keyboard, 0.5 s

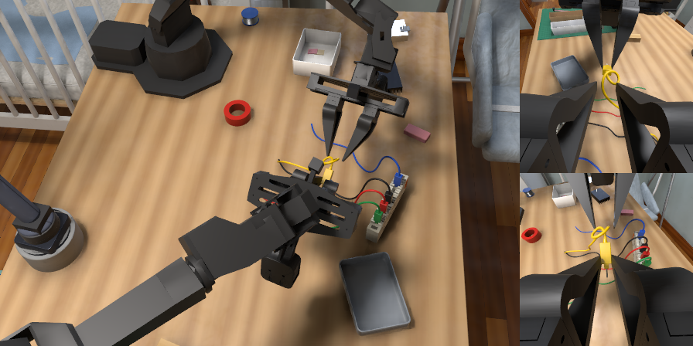R 39 696 477, 34 63 70, 90 0 -44, 11. L 65 684 529, -36 57 -74, -90 0 44, 22. Camera 833, -6 81 59, 100 8 0

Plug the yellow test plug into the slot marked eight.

R> d1 s1 x2 L> a8 f5 s21
